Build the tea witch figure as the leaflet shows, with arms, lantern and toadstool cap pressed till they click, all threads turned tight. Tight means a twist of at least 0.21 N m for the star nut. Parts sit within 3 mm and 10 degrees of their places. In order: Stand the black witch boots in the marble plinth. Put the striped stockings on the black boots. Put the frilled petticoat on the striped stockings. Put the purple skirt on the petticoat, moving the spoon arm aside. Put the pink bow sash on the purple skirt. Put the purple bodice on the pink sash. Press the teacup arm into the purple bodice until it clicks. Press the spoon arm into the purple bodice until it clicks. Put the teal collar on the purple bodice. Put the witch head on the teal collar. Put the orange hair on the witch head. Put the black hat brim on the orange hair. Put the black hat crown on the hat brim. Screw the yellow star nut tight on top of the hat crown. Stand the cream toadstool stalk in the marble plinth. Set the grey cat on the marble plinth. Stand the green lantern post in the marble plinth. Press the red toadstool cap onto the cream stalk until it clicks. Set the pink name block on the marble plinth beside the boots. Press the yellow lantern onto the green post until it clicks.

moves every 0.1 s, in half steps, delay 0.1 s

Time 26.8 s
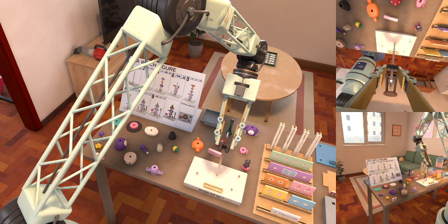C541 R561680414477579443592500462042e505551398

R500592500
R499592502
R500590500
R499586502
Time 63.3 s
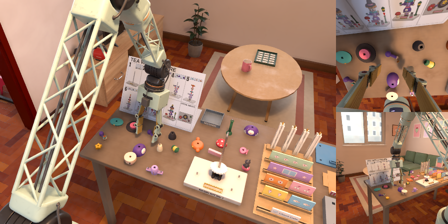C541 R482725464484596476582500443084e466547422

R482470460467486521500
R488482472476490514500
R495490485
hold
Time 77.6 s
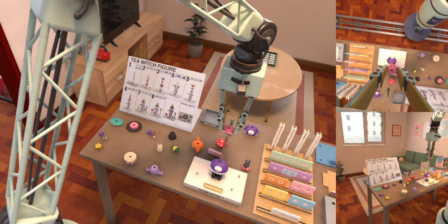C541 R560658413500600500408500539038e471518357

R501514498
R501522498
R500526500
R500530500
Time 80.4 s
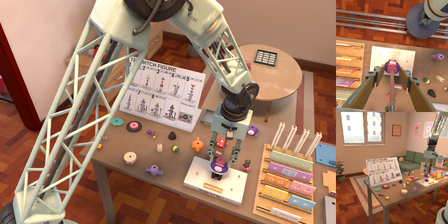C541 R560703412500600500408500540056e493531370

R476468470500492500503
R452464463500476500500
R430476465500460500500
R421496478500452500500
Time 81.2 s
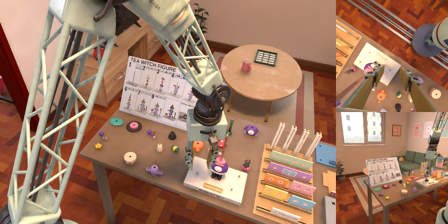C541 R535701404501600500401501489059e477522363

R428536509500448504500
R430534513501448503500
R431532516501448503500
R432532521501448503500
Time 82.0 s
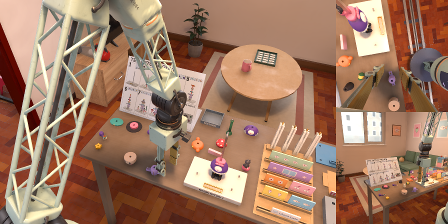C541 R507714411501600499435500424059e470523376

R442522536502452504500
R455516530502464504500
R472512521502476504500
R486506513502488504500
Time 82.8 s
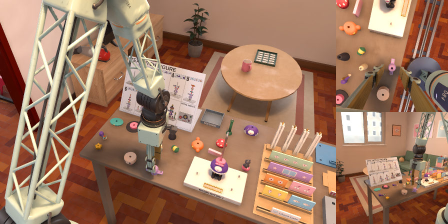C541 R493720420500600500471500404059e466525386

R500532500
R502540501
R500534500500500500500
R500530500
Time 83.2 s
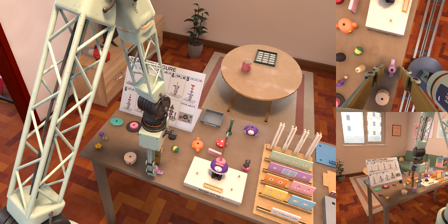C541 R494726420500600500470500404059e470529390

R498522499
R498512499
hold
hold
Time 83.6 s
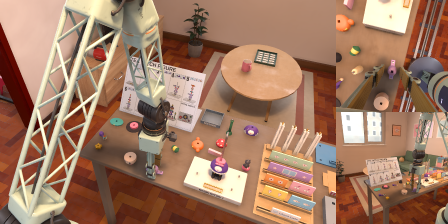C541 R493730420500600500471500404059e474532395

hold
R500500500500500500467
hold
hold
hold
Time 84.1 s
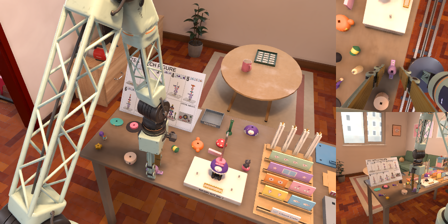C541 R493730420500600500471500404050e474532395

hold
hold
R503496499
R507474500
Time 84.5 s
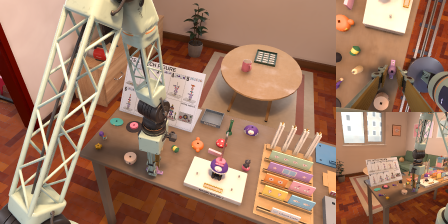C541 R493730420500600500471500404032e474532395

R514446499
R528422495500502500500
R544410495
R551406495497502501500
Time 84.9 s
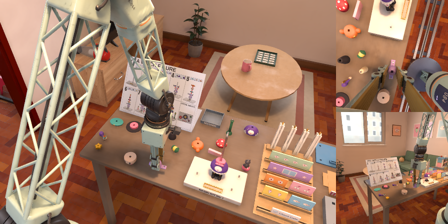C541 R497720419500600501470501405032e468526385

R556408495497502501500
R561408494498504499500
R564408493
R561412494498502499500
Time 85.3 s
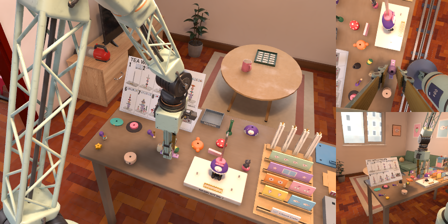C541 R510697418499600501468501405032e462518369

R561412494497504498500
R563410495
R564412493497502498500
R568416493498504499500
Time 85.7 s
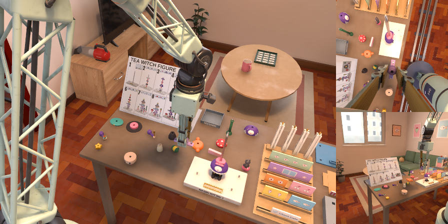C541 R523677416500600501466501406032e457514359

R574420492
R581428491498502499500
R590440492497504498500
R597458488497504498500
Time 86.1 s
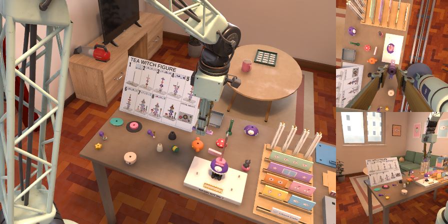C541 R539660415499600501464501407032e458514354

R597474488
R579490490499502497500
R556500495
R529502498
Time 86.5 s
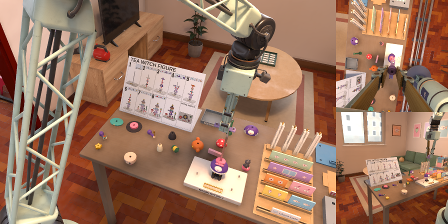C541 R557655412498600500462500408032e468517356

R510502499
hold
hold
R499508502
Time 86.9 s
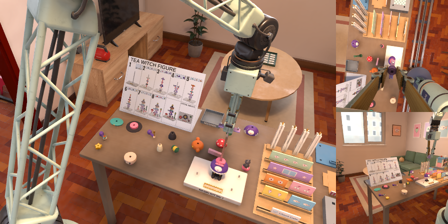C541 R560655412500600500462500408032e470518356

R499516502500502500500
R501524503
R500528500
R500532500
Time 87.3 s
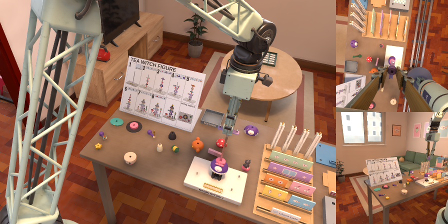C541 R560658412500600500461500408032e471518357

R500534500
R500542500
R500552500
R500572500
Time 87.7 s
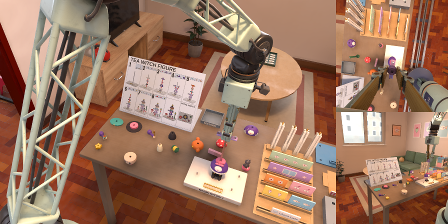C541 R560666412500600500461500408032e474520359

R500590500
R500596500
R500590500
R500570500
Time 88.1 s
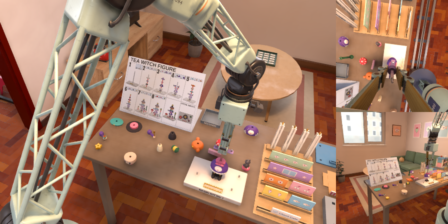C541 R560684412500600500461499408032e483524365

R500550500
R500530500
R500524500
R500514500
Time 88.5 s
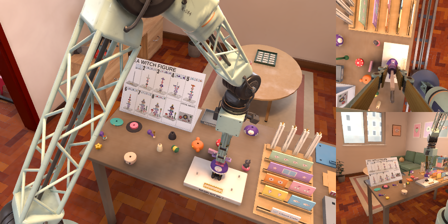C541 R560696412500600500461500408032e489528368

hold
hold
R500500500500500500517
hold
hold
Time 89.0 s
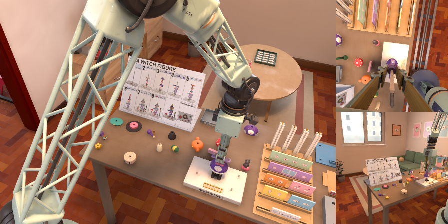C541 R560698412500600500461500408032e490529369

hold
hold
hold
R487502506500494500500
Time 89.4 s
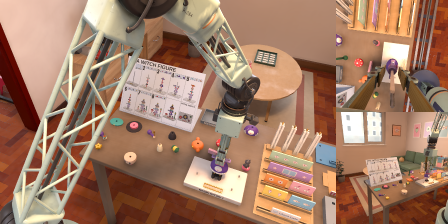C541 R560698412500600500461500408049e490529369

R466508515500482500500
R441512526500470500500
R419514537500460500500
R406516543500454500500
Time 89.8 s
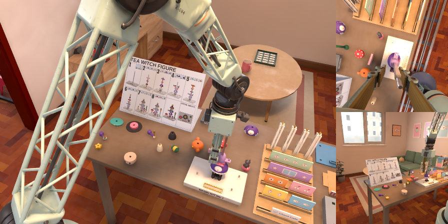C541 R553700415500600500473500404049e487528371

R404516542500452500500
R407516541501450503500
R404516542502452504500
R404518542502452504500
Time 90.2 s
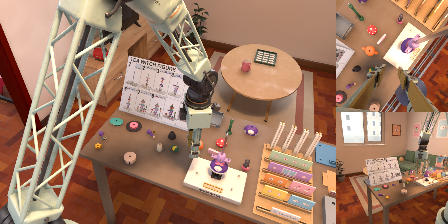C541 R530704426502600499513499401049e477526377

R404518542501452503500
R404518542500452504500
R403518544501452505500
R406516543501452505500
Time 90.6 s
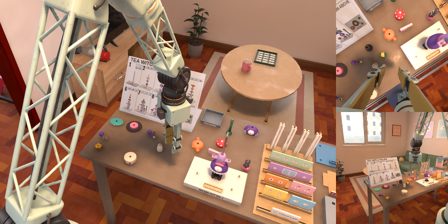C541 R509708435502600499548498412049e468525384

R404516542501452505500
R404516542502452504500
R404518542502450504500
R406518543501452505500
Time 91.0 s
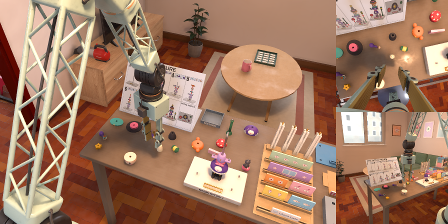C541 R489711444502600499576498435049e458525391

R405518545501452505500
R404518542501452505500
R404518542501452505500
R405518545501452505500
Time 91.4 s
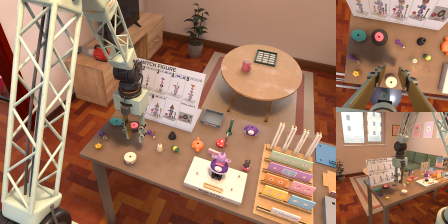C541 R468715453502600499594497467049e448527399

R405516545501452505500
R406518543501452505500
R404518542501452505500
R406518543501452505500
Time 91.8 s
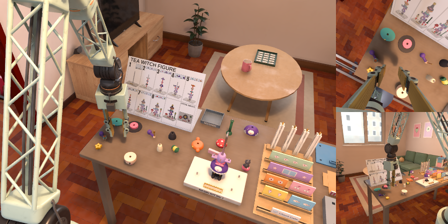C541 R448719463502600499600498503049e437530408

R407516541501454505500
R422514536501462505500
R441510526501472505500
R468506516501482505500
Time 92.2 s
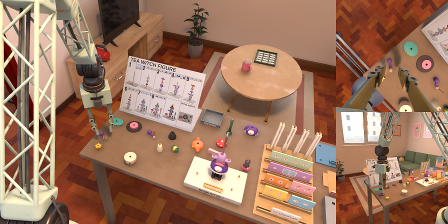C541 R429722471502600499594498534049e425533415

R486502508
hold
hold
hold
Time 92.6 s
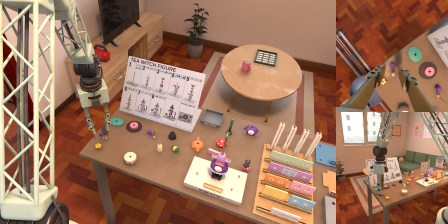C541 R427723472501600499592500539049e423534416

R500514500502500501500
R500530500
R502536501
R500530500
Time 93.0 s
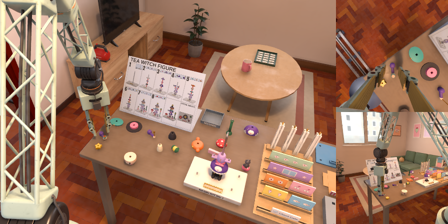C541 R427726472500600500592500539049e424536419

R500526500
R500520500
R501512498
hold
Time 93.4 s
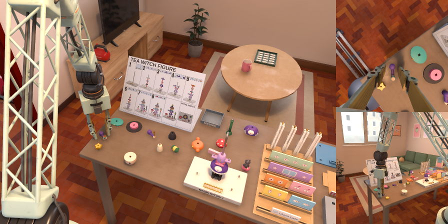C541 R427732472500600500592500539049e424540424

hold
hold
R500500500500500500468
hold
hold
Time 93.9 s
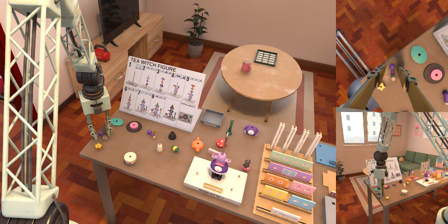C541 R427732472500600500592500539047e424540424

hold
hold
hold
R506488497500504500500
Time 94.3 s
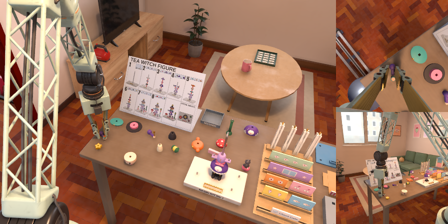C541 R427732472500600500592500539022e424540424

R519466490500508500500
R541450480500516500500
R569448468500528500500
R588456458498536499500
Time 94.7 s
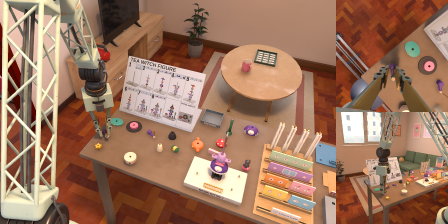C541 R431726470500600501594500533022e427535418

R597462456498538499500
R598470454497540498500
R599472453495540497500
R599474455496540495500
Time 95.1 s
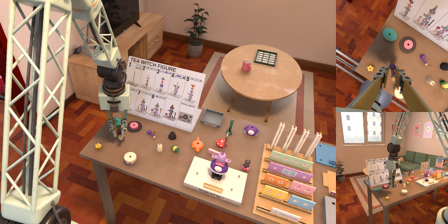C541 R454717459498600501600502502022e439529405

R598474454496540495500
R598474454498538496500
R600474454498538496500
R600474454496540495500
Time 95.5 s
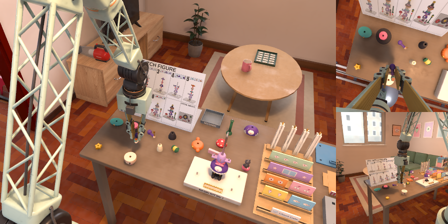C541 R475711449498600501596503472022e450525395

R599474455496540495500
R598474454496540495500
R599476453496540495500
R600474454496540495500
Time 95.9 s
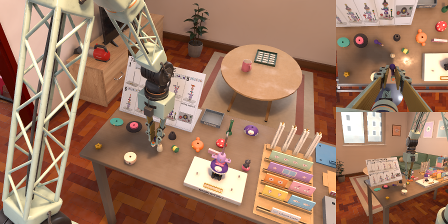C541 R494705441498600501585503448022e459523385

R599474455496540495500
R599474453496540495500
R600474454496540495500
R600474454496540495500
